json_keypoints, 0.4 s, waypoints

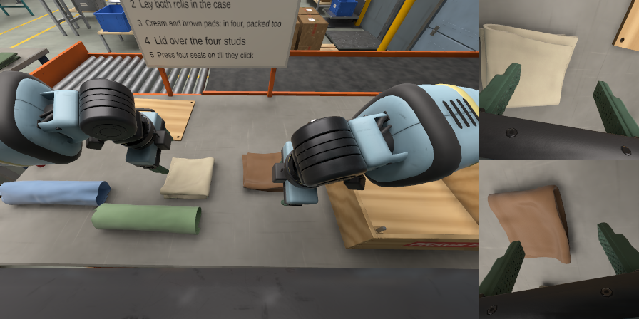R 401 -109 117, 34 -1 -94, -94 2 -34, 83. L 488 200 118, 35 0 -94, 94 -1 35, 83. Base. Head 0 53. Camera 196 0 480, 60 0 -80, 0 -100 0
{"right": {"points": [360.9, -107.9, 230.0, 449.8, -110.3, 134.2, 352.5, -108.5, 99.6]}, "left": {"points": [445.6, 201.0, 230.4, 535.8, 199.8, 136.0, 439.6, 201.2, 100.0]}, "base": [0.0, 0.0, 0.000], "head": [0.001, 0.925]}

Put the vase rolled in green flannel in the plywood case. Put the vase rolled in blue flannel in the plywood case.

{"right": {"points": [361.0, -108.3, 229.8, 449.9, -111.0, 134.1, 352.7, -108.8, 99.4]}, "left": {"points": [447.1, 200.9, 231.2, 536.1, 199.7, 135.6, 439.3, 201.1, 100.9]}, "base": [-16.3, 57.3, 0.000], "head": [-0.007, 0.925]}
